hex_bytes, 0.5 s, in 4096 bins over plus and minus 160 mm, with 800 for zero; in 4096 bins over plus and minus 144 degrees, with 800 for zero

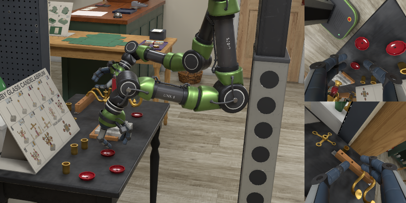R -244 611 2084, -87 49 9, -27 -60 75, 25, tips 0 -21 145, 12 20 146, -12 20 147. L -103 635 1443, 10 92 38, -87 27 -41, 37, tips 0 28 145, 12 -27 147, -12 -27 147. Base. Camera 1491, 1 32 95, 100 -3 0

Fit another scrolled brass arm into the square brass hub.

59199B9757577869D7CE5800800800800800800800800800800800800800800800B46800800800800800800800800800800800800
